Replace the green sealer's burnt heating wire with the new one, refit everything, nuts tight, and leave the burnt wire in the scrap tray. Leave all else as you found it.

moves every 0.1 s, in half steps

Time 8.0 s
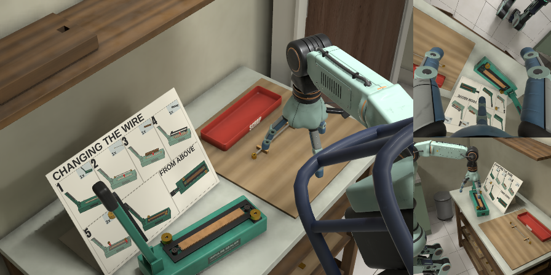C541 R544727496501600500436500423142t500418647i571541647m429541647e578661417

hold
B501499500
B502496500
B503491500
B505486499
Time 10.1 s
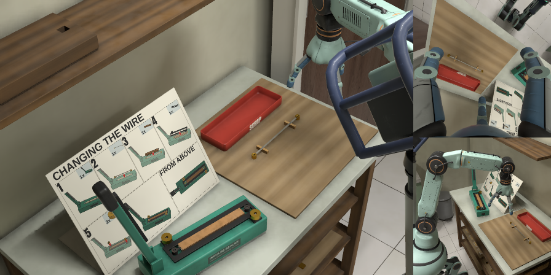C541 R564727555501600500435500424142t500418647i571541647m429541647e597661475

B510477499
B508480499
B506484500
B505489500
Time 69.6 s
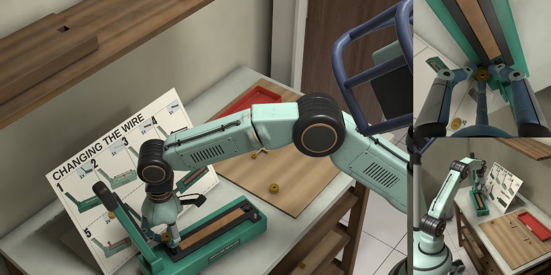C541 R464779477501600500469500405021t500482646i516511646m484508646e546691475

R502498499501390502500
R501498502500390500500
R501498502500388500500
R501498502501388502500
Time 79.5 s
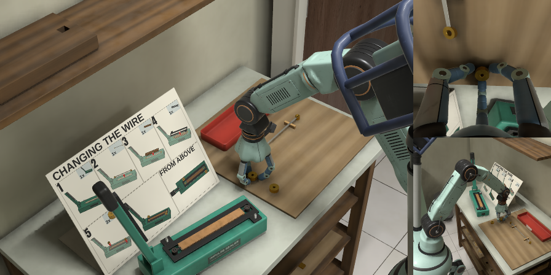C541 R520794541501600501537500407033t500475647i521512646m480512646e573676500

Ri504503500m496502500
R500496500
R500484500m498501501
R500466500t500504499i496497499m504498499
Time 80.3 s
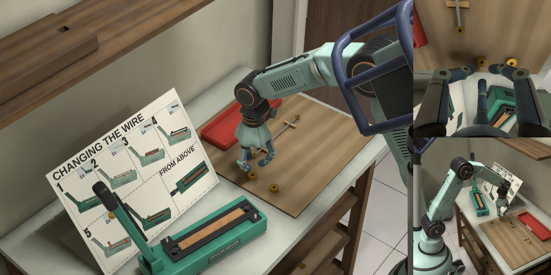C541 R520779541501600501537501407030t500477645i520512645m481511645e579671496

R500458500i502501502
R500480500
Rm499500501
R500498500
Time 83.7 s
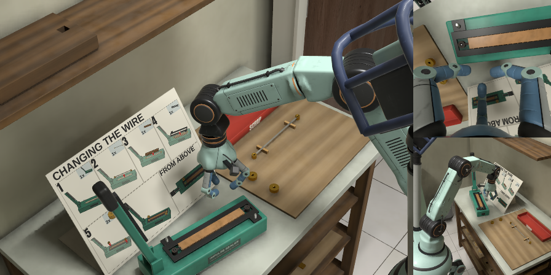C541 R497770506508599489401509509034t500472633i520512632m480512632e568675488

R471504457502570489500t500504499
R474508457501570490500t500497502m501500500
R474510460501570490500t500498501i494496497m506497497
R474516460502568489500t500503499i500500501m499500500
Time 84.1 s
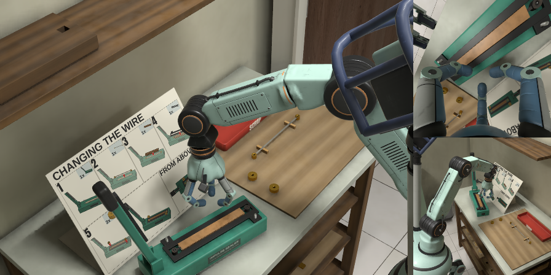C541 R491772497510598486420516557031t500472634i519511632m482511632e563678486

R478522467502556489500t500505499i501501501m498501501
R487528477500538493500
R492524488501520497500
R498512497500508500500
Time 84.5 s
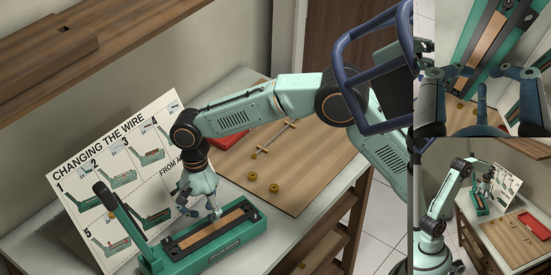C541 R487777491511598484442519579029t500477633i519511633m480511633e559681485

R500504500
R500502500
R500502500
R500502500
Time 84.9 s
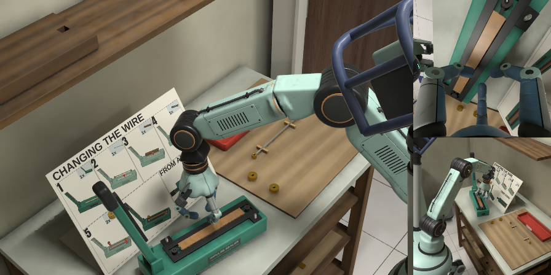C541 R487778491510598484443519580030t500477633i519511633m480511633e558681485

hold
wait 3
Rt500478507
Rt500474509
Rt500473507
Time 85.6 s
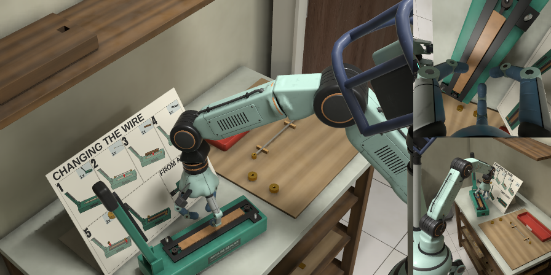C541 R487778491510598484443519580041t500459639i519511633m480511633e558681485

Rt500481505
Rt500488503
hold
Rt500498500
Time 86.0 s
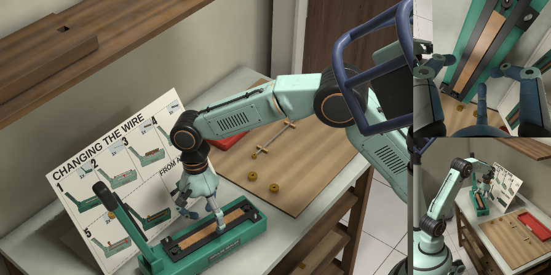C541 R487778491510598484443519580054t500440644i519511633m480511633e558681485

Rt500499500
Rt500498501
Rt500496501
Rt500495501
Rt500496501
R500502500
R500508500t500498501
R501516502
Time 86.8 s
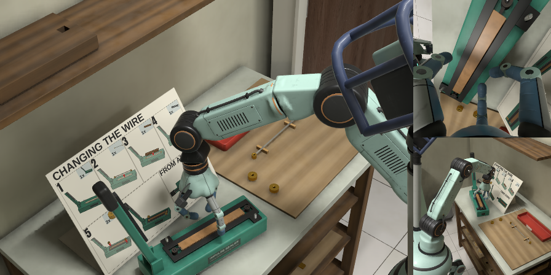C541 R487778491510598484443519580059t500433646i519511633m480511633e558681485

R499522503t500498500
R498522501
R502518499t500499500
R503514498
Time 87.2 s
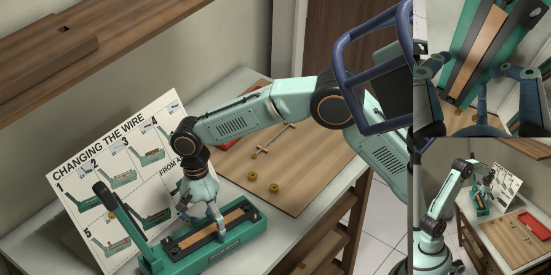C541 R488783491511598484442519579060t500431646i519511633m480511633e557683486

R504508495
R506504491
R506500491
R504500492
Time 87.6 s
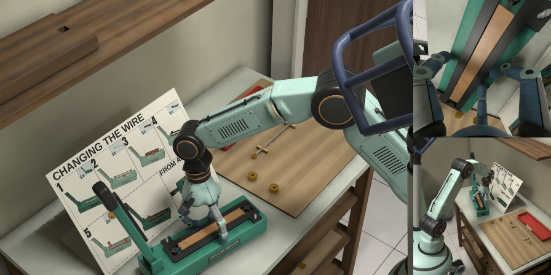C541 R489784490510598484443519580061t500431647i519512633m480512633e557682485

R504500495
hold
hold
Rt500508500
Rt500525503
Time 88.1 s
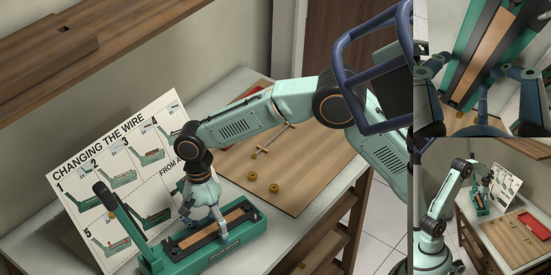C541 R489784490510598484443519580061t500431647i520513633m480513633e558682485

Rt500525502
Rt500519500
Rt500522498
Rt500524498
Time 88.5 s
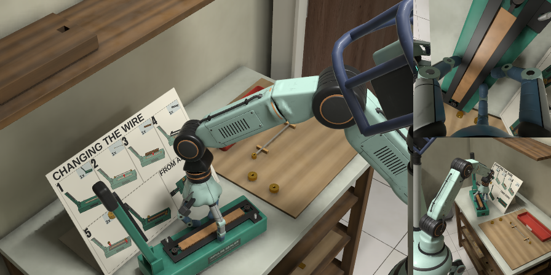C541 R489783489511598483443520579051t500449649i520515633m480515633e558682485

Ri500496499m500496499
Rt500521498
hold
hold
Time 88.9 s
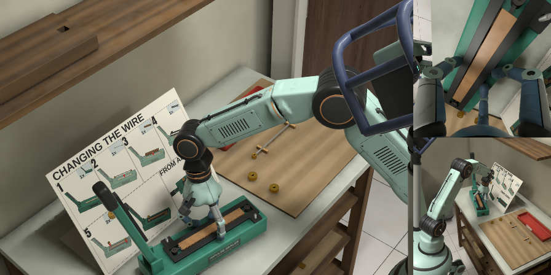C541 R489783489511598482443521579050t500451650i520516633m480516634e558682485

R498502501
R498498501503500501500
R498490501
R500482500
R500474500
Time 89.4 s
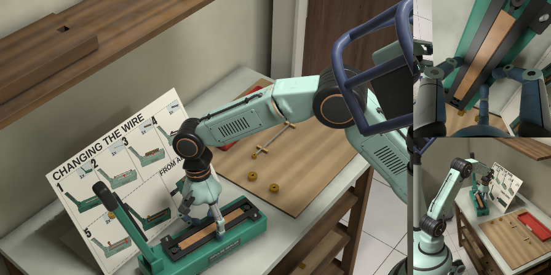C541 R489781489511598483443520579050t500453650i520517633m480517634e558681485

R500474500
R500476500
R500480500
R500486500
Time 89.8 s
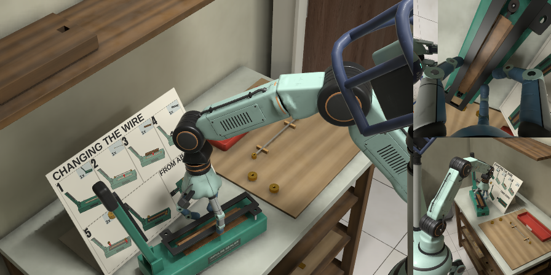C541 R489776489511598484443520580050t500453650i520517633m480518634e560679484

R500492500
hold
hold
hold
R505496508
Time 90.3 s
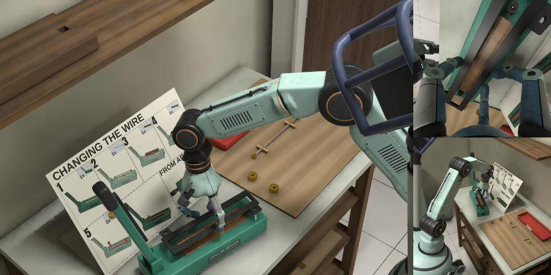C541 R489775489511598484443520580050t500453650i520517633m480518634e560679484

R515492519500498500500
R532490538500496500500
R548492559500496500500
R560494573500494500500
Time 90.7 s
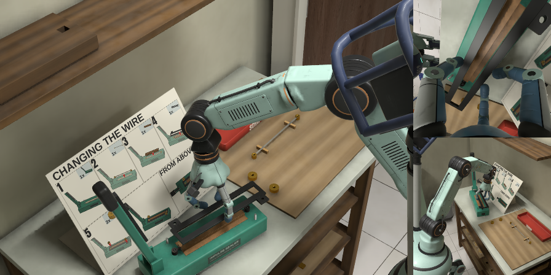C541 R496773497511598484441520578050t500453650i520517633m480518634e565676487

R565498577500494500500
R567500580502494499500
R567500583502492499500
R567500583502492499500
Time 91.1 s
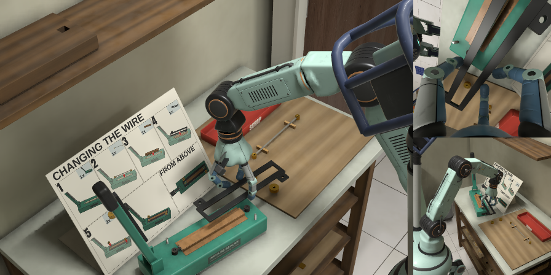C541 R510773514512598484437519575050t500453650i520517633m480518634e573673491

R568498582502494499500
R568498582502494499500
R568500582502492499500
R567500580502492499500
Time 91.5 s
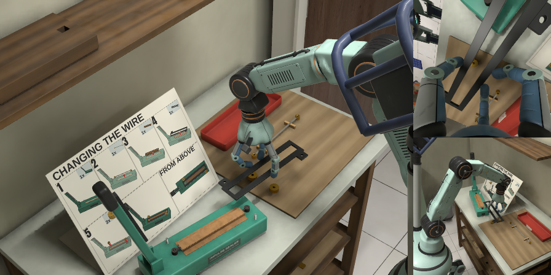C541 R524773530512598485434519572050t500453650i520517633m480518634e579671495

R567500580501494497500
R568500582501494497500
R565502581500492500500
R565508581500492500500
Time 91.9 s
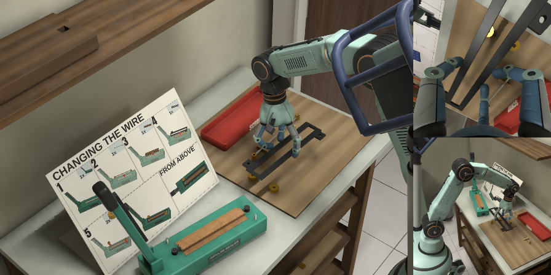C541 R541773550513598485429520568050t500453650i520517633m480518634e583672501

R564516580502494499500
R560538573502494499500
R551558562
R535574542502496499500
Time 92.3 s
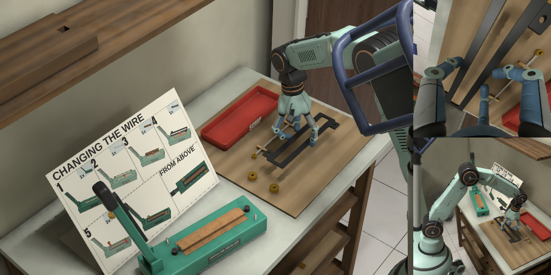C541 R554781565514598485427520565050t500453650i520517633m480518634e584676510

R521578525
R509562511
R502540503
R500524500
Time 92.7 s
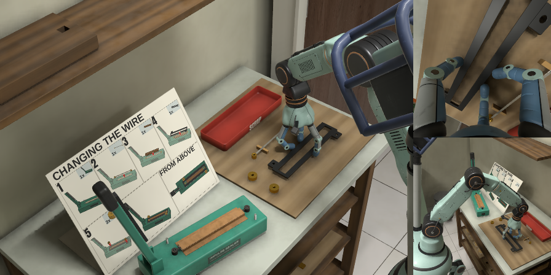C541 R557793569514598486426520564050t500453650i520517633m480518634e581681516

R500514500
R500508500
hold
hold
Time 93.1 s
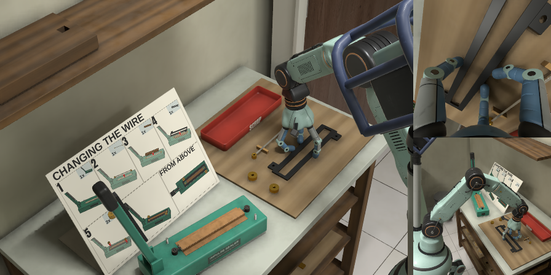C541 R557795568515598486426521564050t500453650i520517633m480518634e581682517

Rt500502502
R500506500t500508502
Rt500512502
Rt500512502
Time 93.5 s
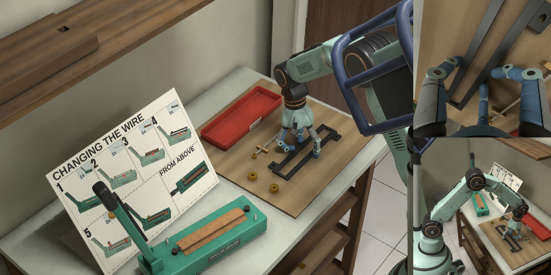C541 R556795569515598486426521564050t500451653i520516633m480516633e581682517

hold
Rt500508501
hold
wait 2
R502508496
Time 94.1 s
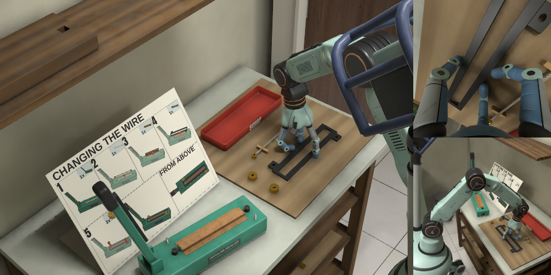C541 R556795569516598486426521564050t500451654i520515633m480516633e581682517

R502506496
R503504498
R502502499
Rt500484498
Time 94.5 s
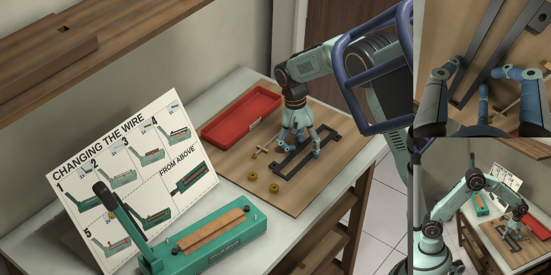C541 R556795569515598486426521564050t500451654i520515633m480515633e581682517

R500502500t500480497
R498500501t500478495
R497498502t500485496
R493498504t500489497
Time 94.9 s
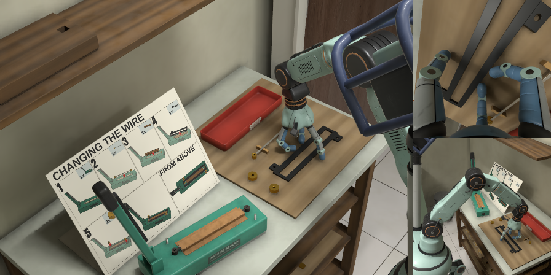C541 R556795569514598486426520564062t500429651i520511632m480511633e581682517

R490496507t500493497
R492480505t500494498
R495462503502500503500t500496498
R498444501510500512500t500497498
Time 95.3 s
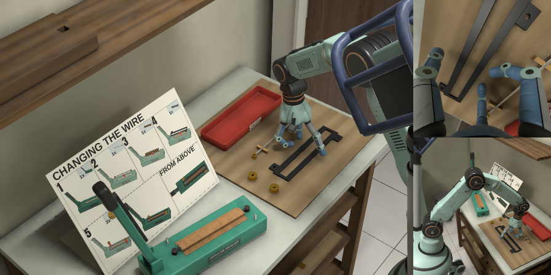C541 R554791570513598487426518564069t500418647i520511632m480511633e582681515

R502438499518500520500t500497499
R503448498517500518500t500497499
R502464499512500514500
R500482500505500508500t500499500
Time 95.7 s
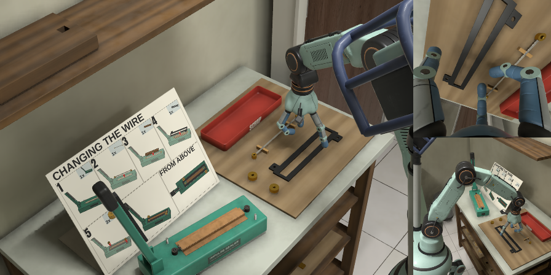C541 R554780570501600498424502565071t500415646i520511632m480511633e588672506

Rt500499500
hold
hold
Rt500517502i532519513m469518513
Rt500508501i542525514m458525514
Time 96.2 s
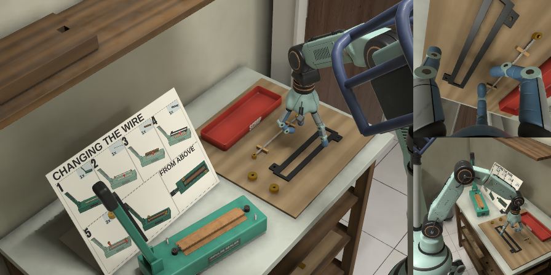C541 R554779570500600499424500565073t500415646i521512633m479512634e589671505

Rt500499500i542525510m458524510
Rt500494500
Rt500497500m490506500
Rt500498500i505502499m496503499
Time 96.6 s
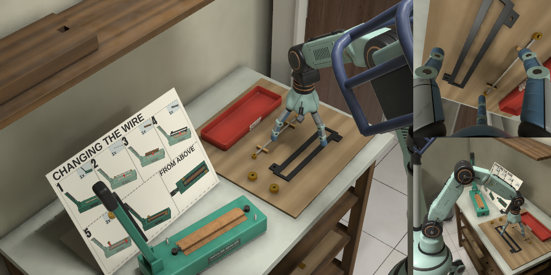C541 R554779570500600499424500565142t500419647i568539648m432539648e589671505

Rt500498499
Ri502501499
Rt500501499
R499494498t500513500i490495500m510494500
